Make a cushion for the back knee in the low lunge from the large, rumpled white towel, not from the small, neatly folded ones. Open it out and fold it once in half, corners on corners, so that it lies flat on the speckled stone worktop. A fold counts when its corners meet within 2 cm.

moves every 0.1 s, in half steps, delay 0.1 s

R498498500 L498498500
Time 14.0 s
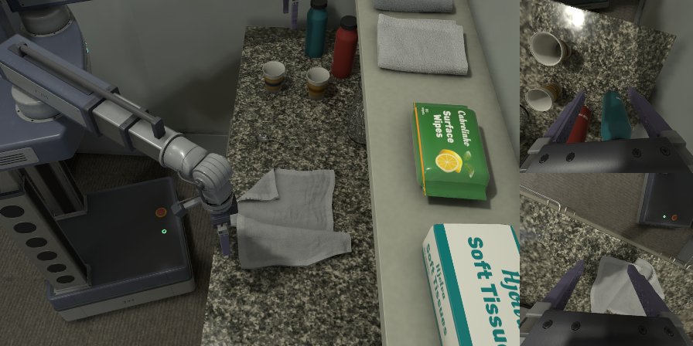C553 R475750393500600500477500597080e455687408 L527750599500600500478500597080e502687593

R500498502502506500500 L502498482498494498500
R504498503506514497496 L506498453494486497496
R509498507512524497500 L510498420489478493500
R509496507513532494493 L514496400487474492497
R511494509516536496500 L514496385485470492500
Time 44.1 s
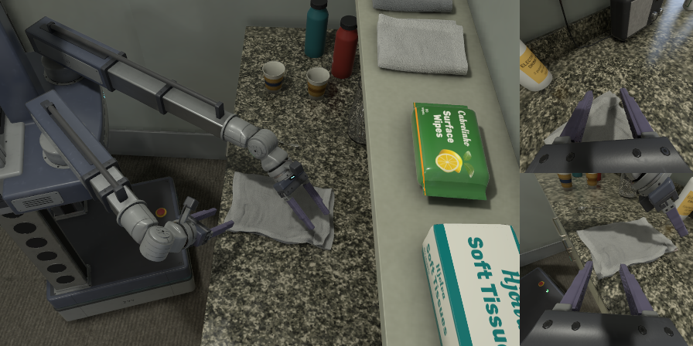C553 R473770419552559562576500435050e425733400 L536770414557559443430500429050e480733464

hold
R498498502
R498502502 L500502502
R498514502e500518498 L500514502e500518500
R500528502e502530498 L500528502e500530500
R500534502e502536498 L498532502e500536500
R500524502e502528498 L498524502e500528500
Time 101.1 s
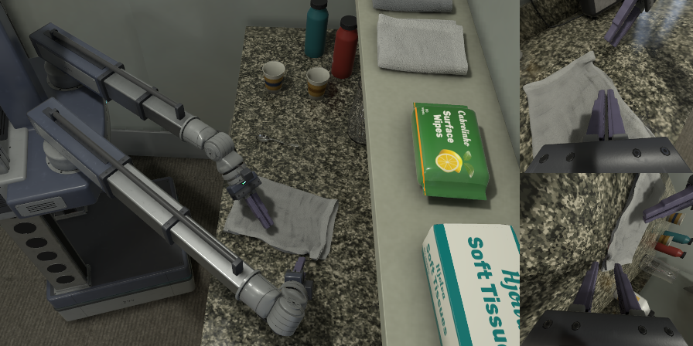C553 R523779387523563574499424565029e490739358 L503780417550564442424501435004e453739469

hold
hold
R506498501498496496500 L498502500500498502500
R516500502495490493500 L496506499503496506500
R527504507493482491500 L493514495507498507500
R531508510491478489500 L493520495509498509500
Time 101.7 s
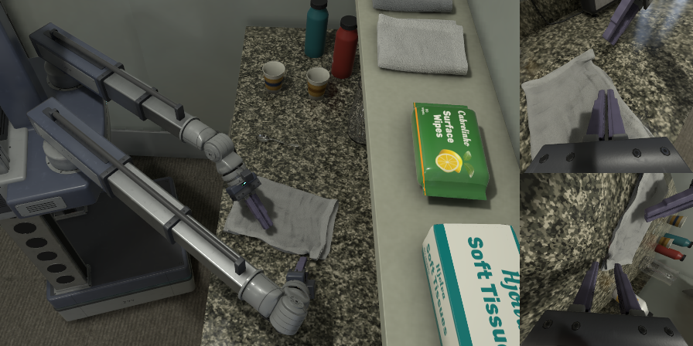C553 R526780387521564574493426567029e494739358 L503781416549567444425500434004e453739468

R531510520489478489500 L494526497514500512500
R528512529489482491500 L496528499514500512500
R523512538490486497500 L498526500514500512500
R517514540488492499500 L498522500513500510500
R511510539490496501500 L498514500511500509500
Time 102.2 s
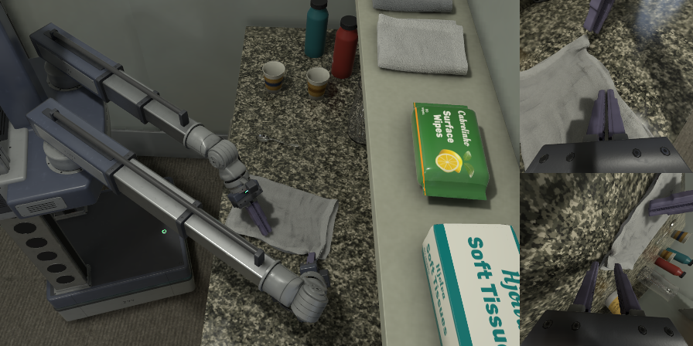C553 R532784393514570570479432571029e503739365 L502788416542577452425500434004e457739463

R504506534492498501500 L498508502507500507500
R503504526494500501500 L498504502504500503497
R502502518496500500500 L500504502502500502500
R499500508 L500502502502500502500
L500500502500500502508
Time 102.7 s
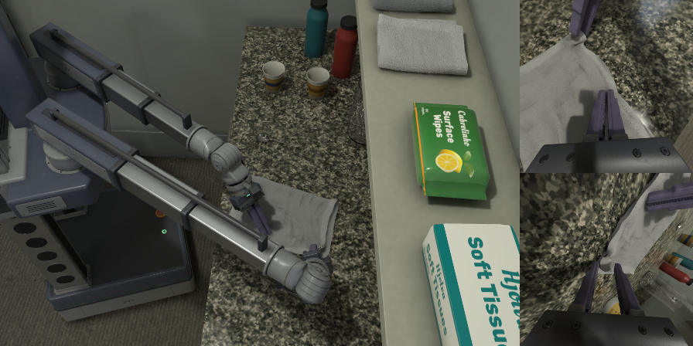C553 R533785399513573567479436574029e504739372 L502789416540580454425500434000e458739461

hold
R500498502
hold
hold
hold
hold
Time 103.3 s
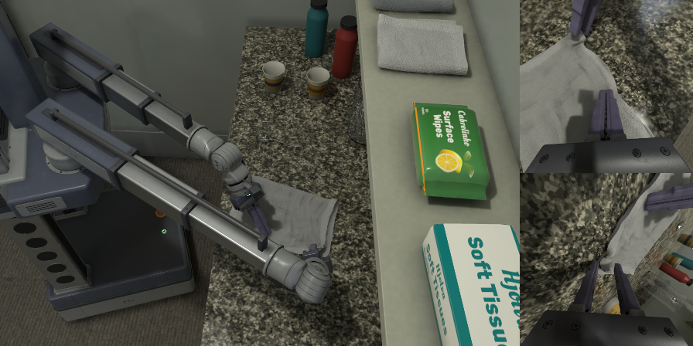C553 R533785399513573567479436574029e504739372 L502789416540579454425500434001e458739461

R500498500500500500471
hold
R500500500498500500500
R500500500
R500500500498500500500
R500500500498500500500
hold
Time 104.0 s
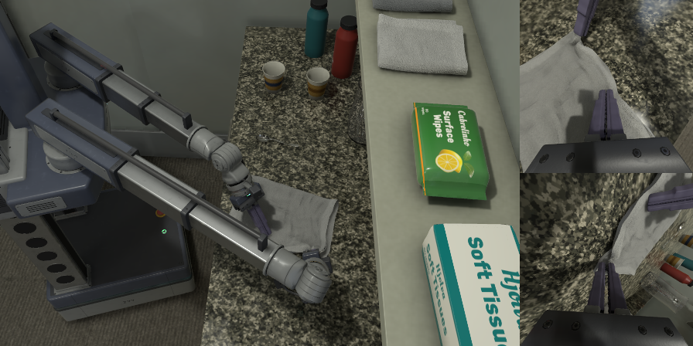C553 R533786398513574566480436574003e504739372 L502789416540579454425500434001e458739461

R500498500
R500498500
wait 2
R504496501500504504500
R510496499503510508500
R516494498504518514500
R518494498506524517500
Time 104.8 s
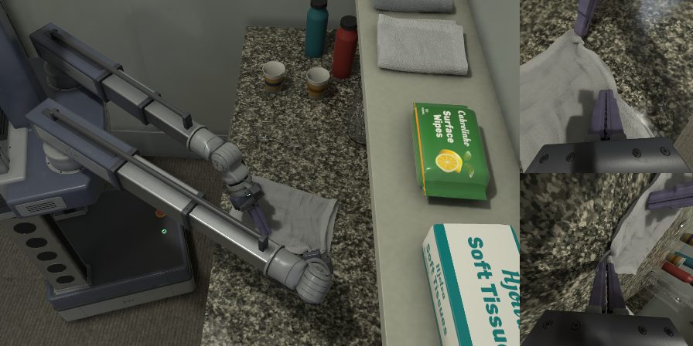C553 R534786398513574566484435575003e505739371 L502789416540579454425500434001e458739461

R518494500507528521500
R514494500507528521500
R510496501504518514500
R504496500
hold
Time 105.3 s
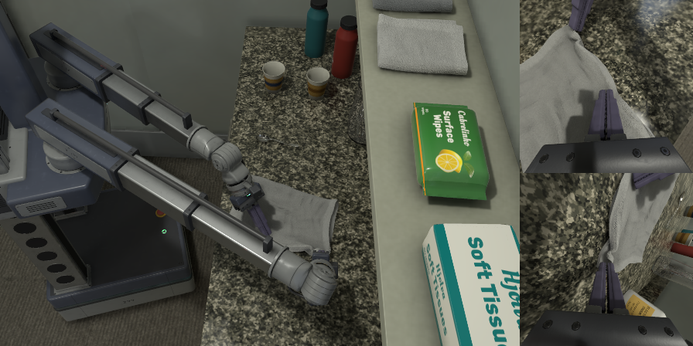C553 R537785397515573567507431572003e507739371 L502789416540579454425500434001e458739461

hold
hold
R502498502499504504500
R506500499499508506500 L498500502502500502500
R510500499499512508500
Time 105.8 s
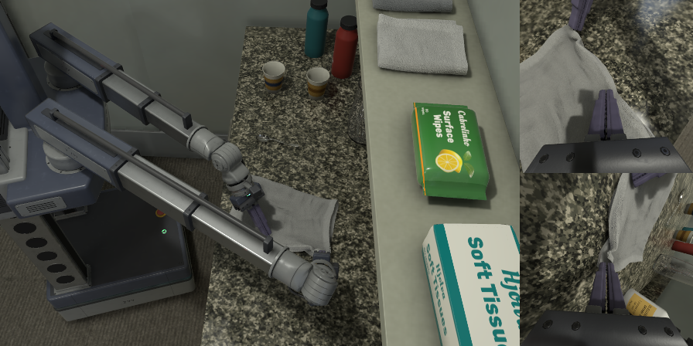C553 R537785397515573567510432572003e508739371 L502789416540580454425500434001e458739461

R510500497501514508500 L498502502
R508500499501510508500
hold
hold
hold
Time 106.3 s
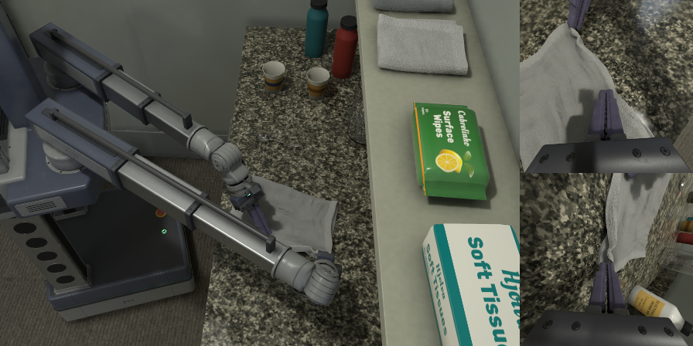C553 R539786397516574566518432572003e509739371 L502789416540580455425500434001e458739461

hold
R502498500 L498504502504500501500
R504498500 L498506502504500503500
L498506502
R506500499 L498506502502502504500
R504500500
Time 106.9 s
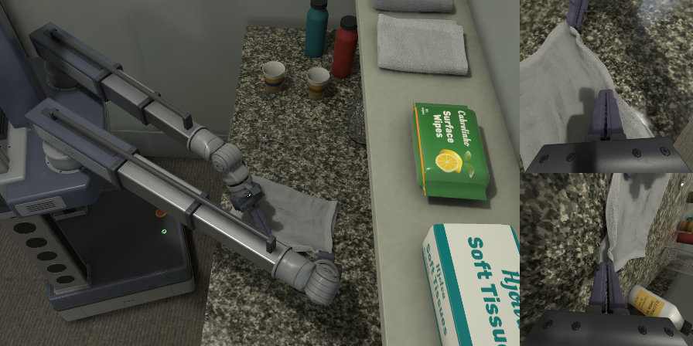C553 R539785397516574566517432572003e509739370 L502789416539581456425500434001e459739460

hold
R502500500
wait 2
R506500499
R510500497
R512500497
R512500497
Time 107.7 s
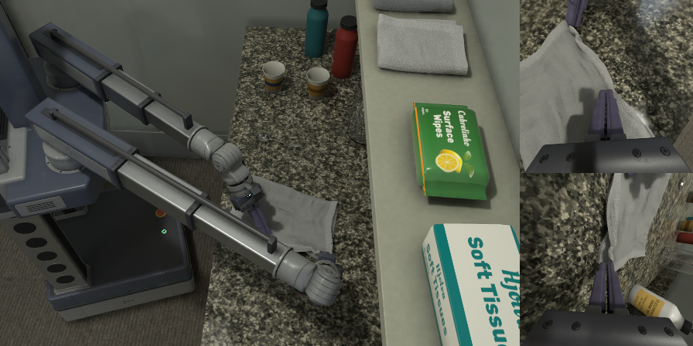C553 R540785396516574566517432571003e510739370 L502790416539580455425500434001e459739460

hold
hold
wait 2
R510500497
R514500496
R517500494
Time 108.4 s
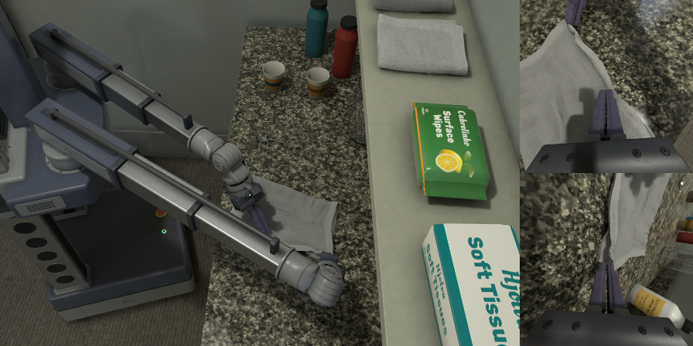C553 R541785396515573566517432571003e511739369 L502789416539580455425500434001e459739460

R519500494 L498506502
hold
hold
hold
R515500494
R521500491
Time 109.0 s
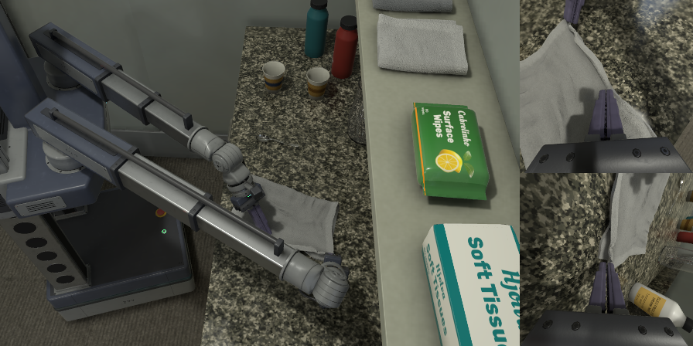C553 R542785395514573566517432571003e513739368 L502789415539580455425500434001e459739460

R525502491
R525502491 L496506502502500504500
hold
hold
R513500494
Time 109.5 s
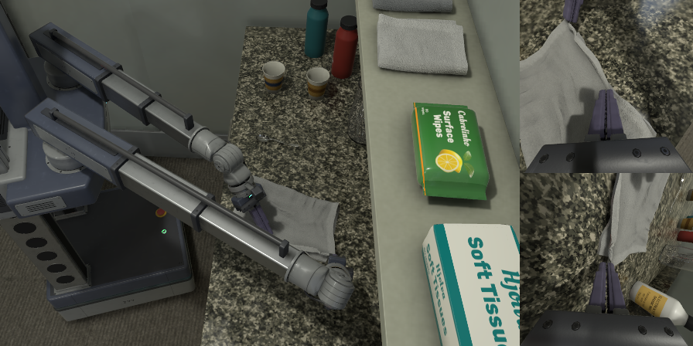C553 R544785394513573567518432571003e516739368 L503789415540580456425501434001e460739459

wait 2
R517500492499506494500 L489506505
R521500491499508494500 L487506506
R525500489498510496500 L485506508
R527500489498512496500 L483506508
R527500489 L483506508
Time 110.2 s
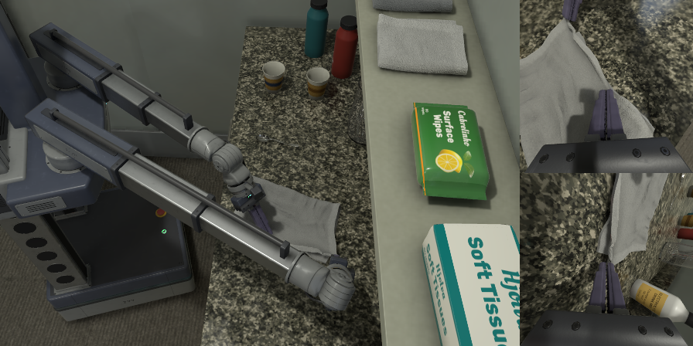C553 R546785394515573566519432571003e516739367 L503789415540580455425501434001e459739460

R525500489498510496500
hold
L489506505
hold
L489506505
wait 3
R506498497 L491504505
R496498500 L492504503502502504500
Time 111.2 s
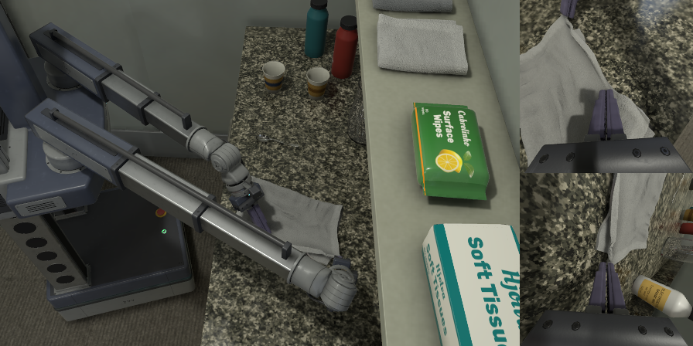C553 R548785393517573566521432570003e517739367 L502789416540580455425501434001e458739460

R489498505 L492502503500502502500
R481500508 L494500503
R479498511 L496498502498500500500
R479496509500502498500
R485496506 L498498502
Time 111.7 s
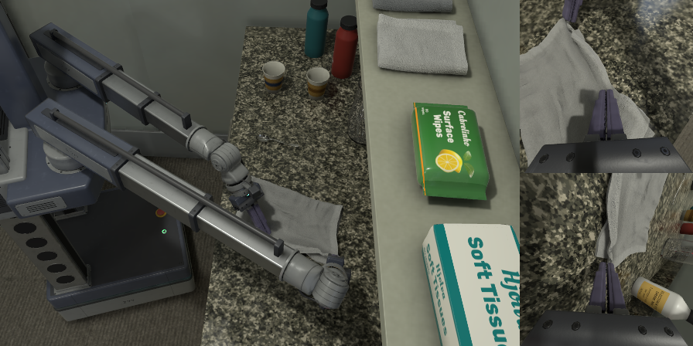C553 R544786395519573565521432570003e511739369 L502789416540579455425501434001e457739461

hold
hold
hold
L498488500496500497500
R498494502 L498478502489500491506
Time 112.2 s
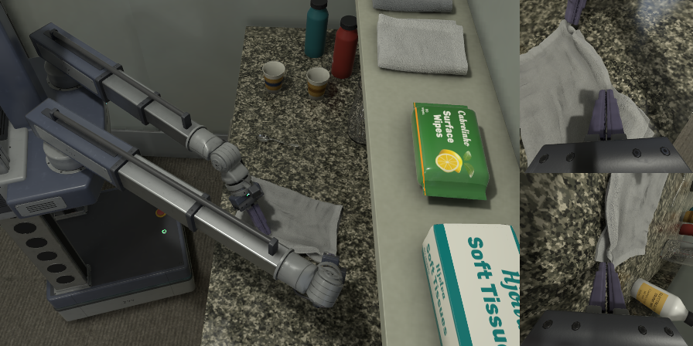C553 R542786395520573565521432570003e510739369 L502789416541579454425500434001e457739461

R497490504504500500500 L494464503482502484500
R495480507510500497500 L493454507477504481513
R494466513519500494500 L483446512473510479500
R496450519527502491500 L474444521473516481512
R497436529533502490500 L461452529478524485500
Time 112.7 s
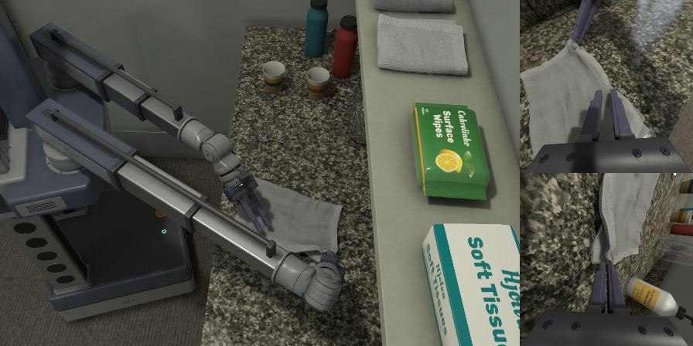C553 R542781397522565572519424563003e508739367 L499779417547563439421500439023e450739472

R500426534537502489500 L454462536484530488508
R503420540539500489500 L448472539489536491500
R503416544541502487500 L449478541489540495500
R504416550539502487500 L451484542494542499500
R503416558537502487500 L455490544496542499500
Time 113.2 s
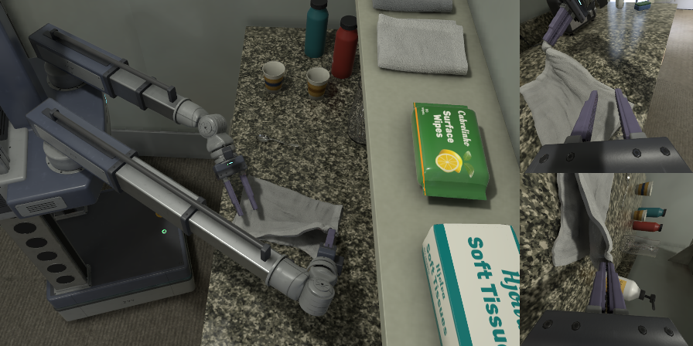C553 R542764406528539588512408537003e505739367 L488773426531554422407500463031e447739489

R503416570537502487500 L457494548498542498500
R502418582535502488500 L461498547500542500500
R504428594529502490500 L467500546502540500500
R507450604521502493500 L473502544502536502500
R511492607502504500500 L480502537502530502500
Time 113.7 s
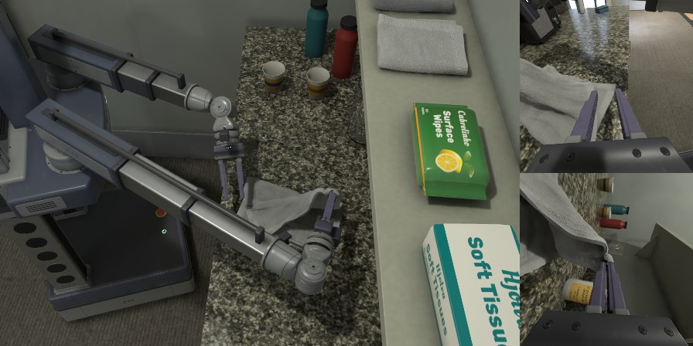C553 R544748425532514594504401513003e503739381 L479773437505554416400500495031e454739501

R514534601485504506500 L488502530502524502500
R515566587469504512500 L492502519502516500500
R515578573463502513500 L494500515502512500500
R512582561461500513500 L495500509502508500500
R510580551459500513500 L499498506500506500500
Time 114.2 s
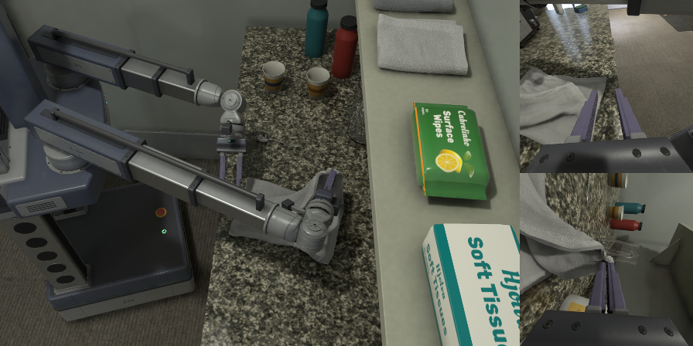C553 R547761445532535588512406533003e505739402 L477774441493555417400500509031e459739504

R509576541462500515500 L499498504500506500500
R506570534463500513500
R505558524469500512500 L499498504
R502548516473500509500 L499498504500502500500
R501536512479500509500
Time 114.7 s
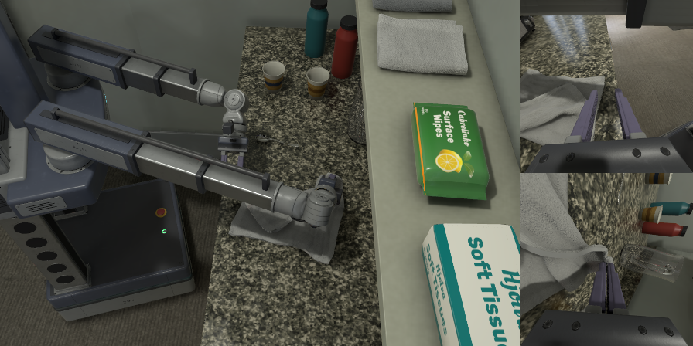C553 R549777452527560576520420556003e509739415 L477774442490555417401500512031e460739504

R501528508483500506500
R500516504
R498506502494500501500
hold
hold
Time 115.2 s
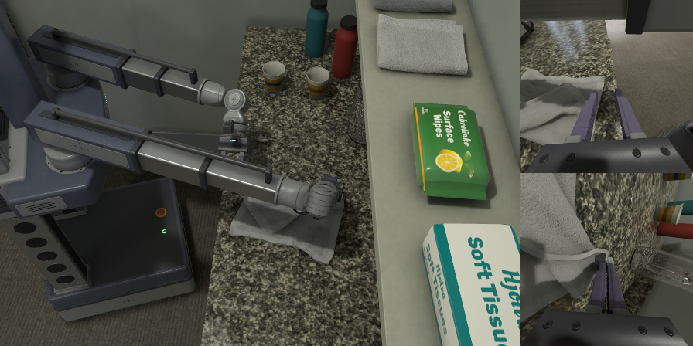C553 R549781453526566570522425562003e510739418 L477774442490555417401500512031e461739504

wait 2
R498498502498500500531 L498496500
R499500504
hold
R500502504498500502500
R500502502496500502500
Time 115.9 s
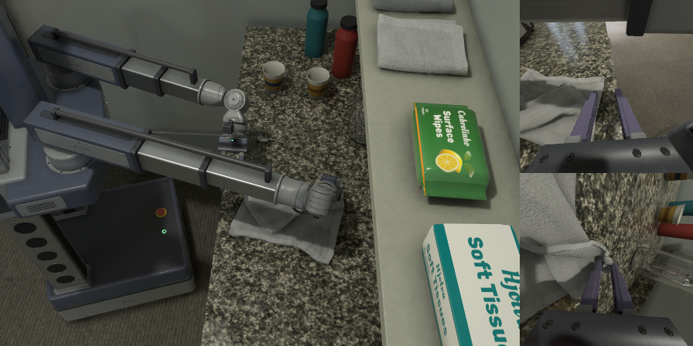C553 R549782453525567570523426563026e510739419 L477774442490555417401500512031e461739504

R500500500 L500498500
R492488487506504501500
R486474471514508502500 L500498498500502500500
R482468452521512507500 L500498498
R481468446524516513500 L501498494500504500500
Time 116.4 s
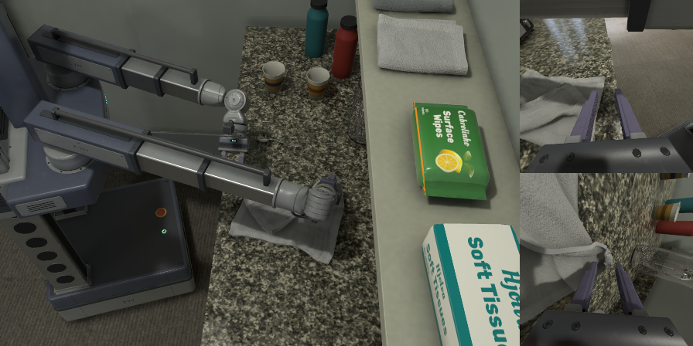C553 R547779448526563573527422557034e508739413 L477774441489555417401500513031e461739504

R483472446523520519500 L501498494
R484476452521524524500 L501498494
R487480457519524526500 L501498496500502500500
R487484461520526528500 L501498496
R489486463518524528500 L503498494500502500500
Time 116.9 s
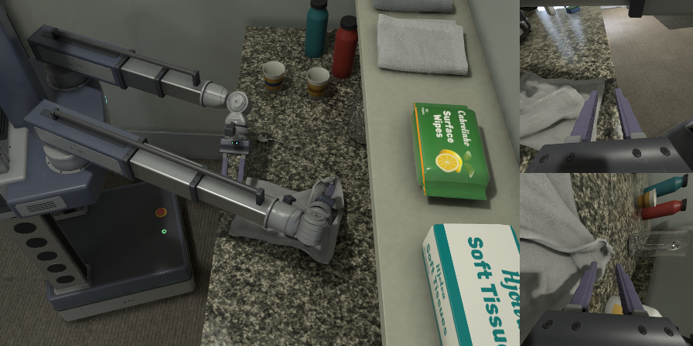C553 R544774437530555578551422536034e503739400 L478774439488555418401500515031e463739502

R490488465518524530500 L501498492
R490488465516524530500 L503498492500502498500
R490488465516524530500 L503498494
R490490465516524530500 L503500492502502500500
R492490465516524530500 L503500490
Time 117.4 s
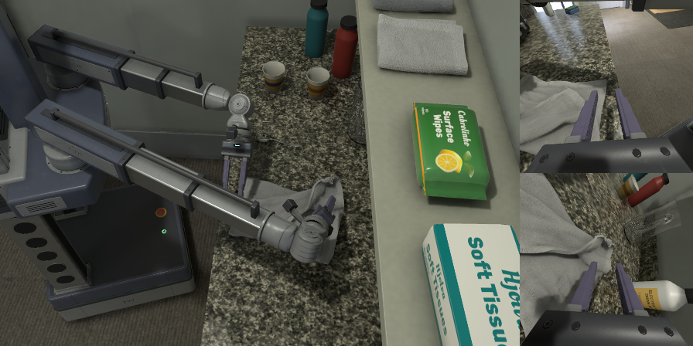C553 R542772428532552579574434514034e500739392 L479774437487556418401500516031e465739500

R490494465514524531500 L503500488502502500500
R489494463514524531500 L504500487
R489498463512524531500 L504500485502504500500
R489498463512524531500 L506500483502504500500
R489502463510524531500 L507502479502504500500
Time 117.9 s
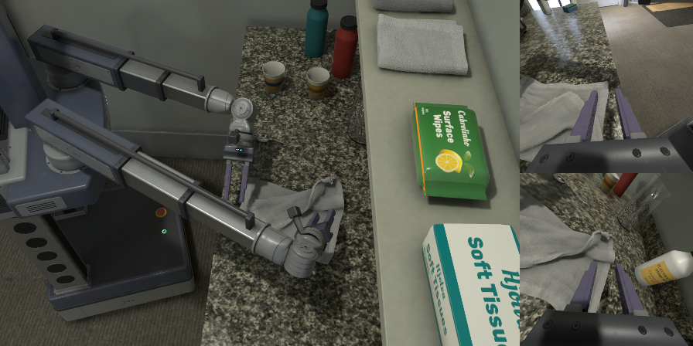C553 R540772419535551579588454491034e497739384 L480775434485557419402500518031e467739496

R490504465510524533500 L507502477504504500500
R489506463508526533500 L507504475
R490508465508526531500 L509504473504504500500
R490512467506526532500 L508506471504504498500
R490514469504524530500 L510506469506504497500
